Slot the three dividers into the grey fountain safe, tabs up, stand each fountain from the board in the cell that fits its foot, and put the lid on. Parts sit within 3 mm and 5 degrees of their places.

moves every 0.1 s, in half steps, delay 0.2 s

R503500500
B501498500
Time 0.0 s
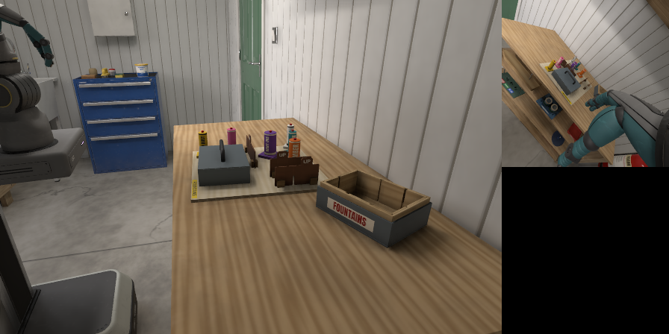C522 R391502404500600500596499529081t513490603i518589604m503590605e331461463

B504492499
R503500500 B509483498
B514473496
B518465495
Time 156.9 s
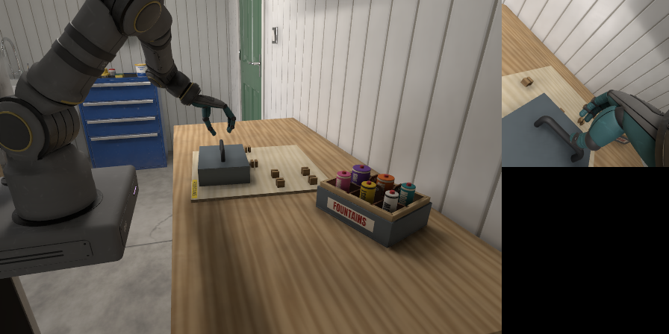C522 R480554460520598502597479512030t512517604i518560605m504561605e454479383

R499544496
R500538497
R500526497
hold
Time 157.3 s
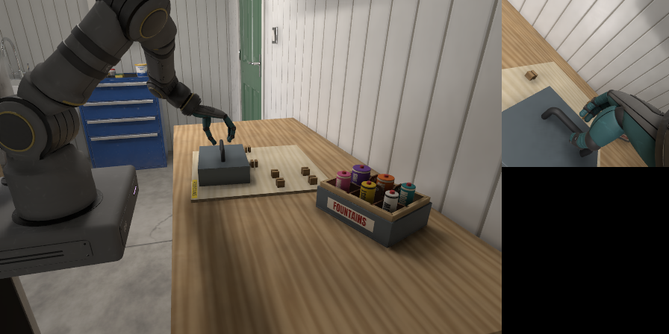C522 R479561460520598502597479512030t512517604i518560605m504561605e456481386

hold
hold
hold
Rt501505500i500496500m500495500
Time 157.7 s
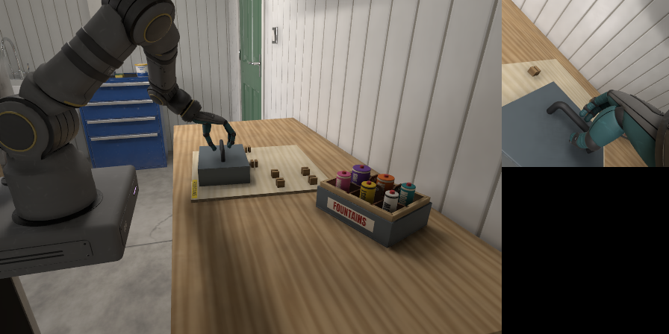C522 R479564460520598502597480512030t512517604i518560605m504561605e457482387

hold
Rt500505500i500495500m500495500
Rt500504500i500495500m500495500
Rt500504500i500495500m500495500
Rt500504500i500495500m500495500
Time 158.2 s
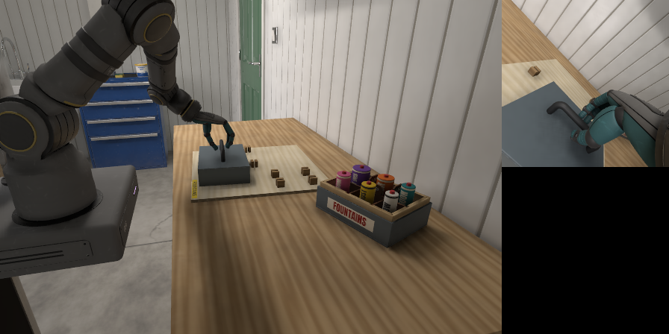C522 R479564460520598502597480512020t513522604i518556605m504555605e457482387

Rt500504500i500495500m500494500
Rt500504500i500495500m500494500
Rt500504500i499500500m500500499
R500500500i500501500
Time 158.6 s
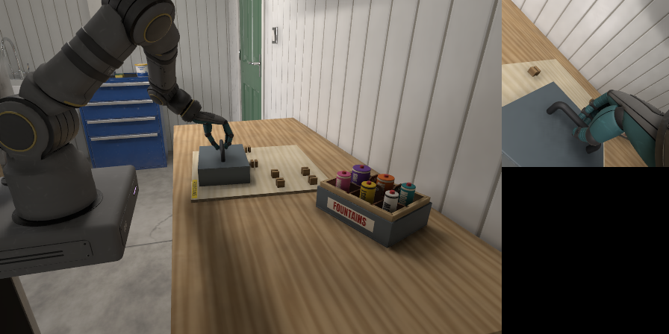C522 R479564460520598502597479512011t513527604i518550606m504550606e457482387

Rt500506498i499495498m500496498
Rt501511496i500490497m500492498
Rt502515494i499487495m500491497
Ri499489496
R499486499
R500466497e493488485
R504436496e481476471
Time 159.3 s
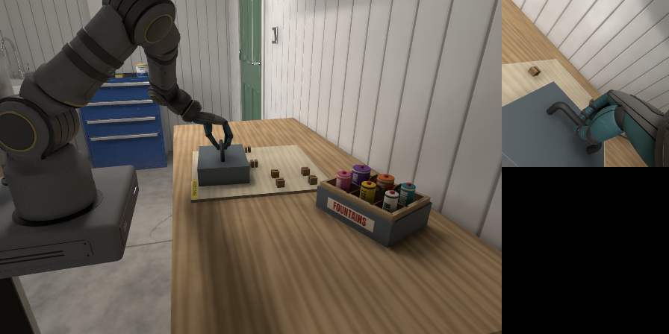C522 R479565460520598502597480512006t513529604i517548605m503548605e457483387

R510408493e472468457
R528398480500496500500e467466440
R553410460500492500500e472474420
R580434441500488500500t500516494m500495498
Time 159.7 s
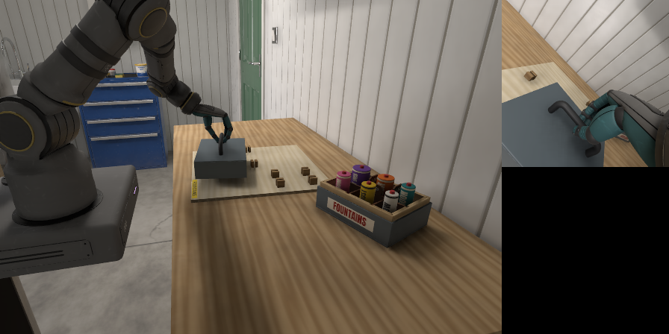C522 R480557459520598502597480512006t513529604i517548605m503547605e455480384

R598456428500486500500
R606468422500484500500
R608474421500484500500
R609476419501484499500
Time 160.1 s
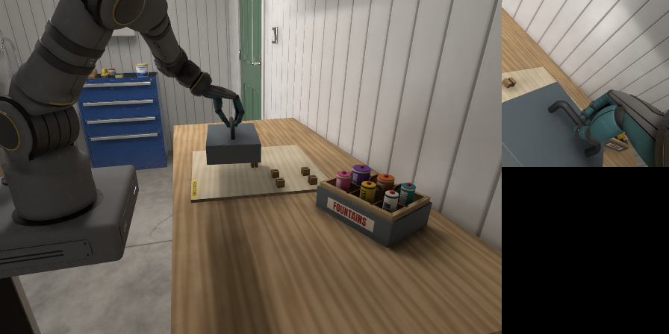C522 R490545452520598503596480517006t513529604i517548605m503547605e451477370

R609476419501484499500e496532424
R609476419501484499500e499536432
R609476419500484500500e502540441
R609478419500484500500e505540449
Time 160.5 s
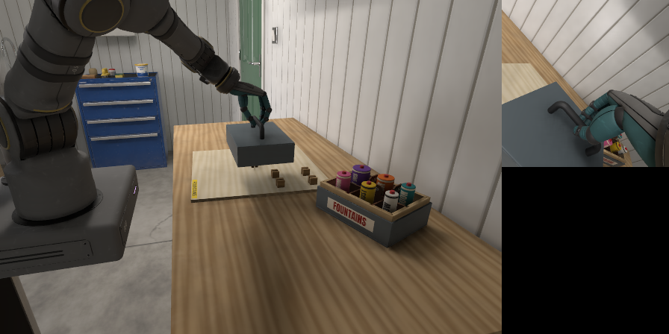C522 R507542440519598505595480526006t513529604i517548605m503547605e449480356

R609478419500484500500e511544457
R608476421499484499500e516548463
R609476419499484499500
R609476422501484499500
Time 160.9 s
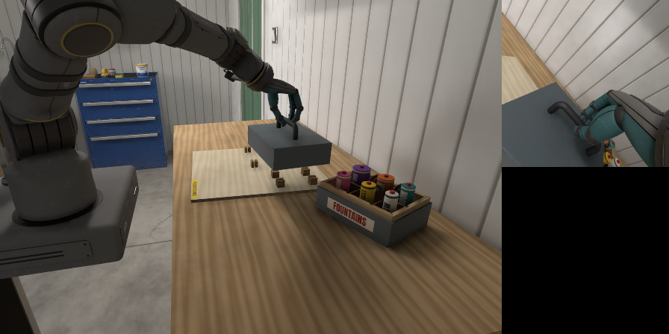C522 R524539427518598507592480534006t513529604i517548605m503547605e450486347

R609476422501484499500
R609476422501484499500
R608476421499484499500
R605482423499484499500e548566525
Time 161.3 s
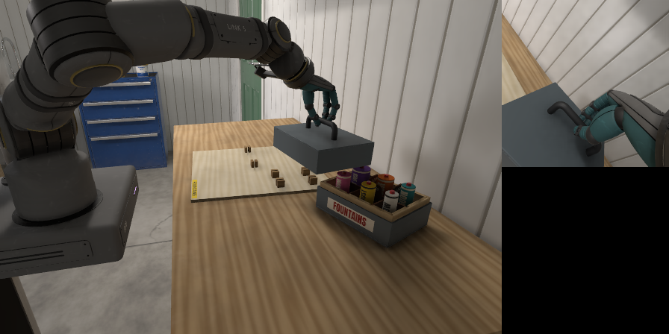C522 R542535415518598509589480542006t513529604i517548605m503547606e454495343

R601494425499484499500
R581514439500488500500t500516494i500490496
R555534458500492500500
R527536478
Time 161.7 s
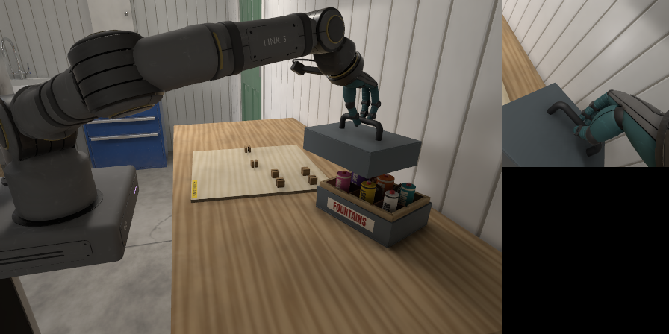C522 R559533403517598511584480550006t513529604i517548605m503547605e462505347

R510524493
hold
R500500500500500497500
hold
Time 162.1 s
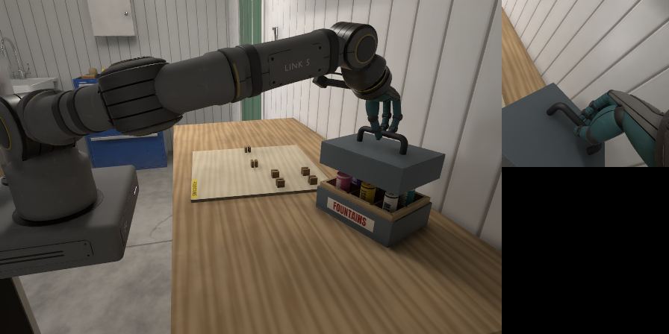C522 R566538397516598511583480553006t512529604i517548605m503548606e465511350

hold
hold
hold
hold
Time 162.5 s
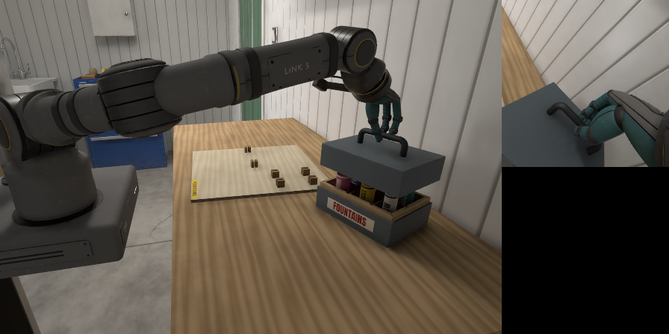C522 R566539397517598511582479553006t512529604i517548605m503548606e465511350

R497494500
hold
R496494499
hold
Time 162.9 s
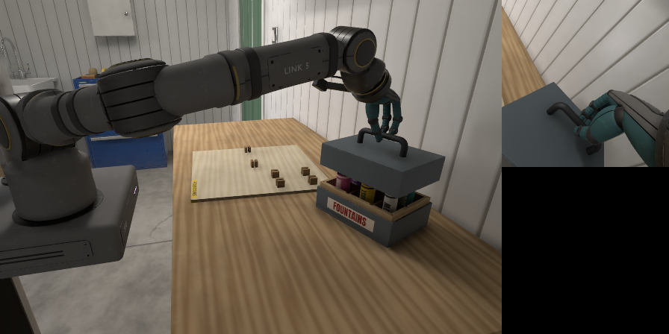C522 R566539397518598511582479553006t512529604i517548605m503548606e465511349

hold
hold
R497508503499498499500
R497520506497498497500
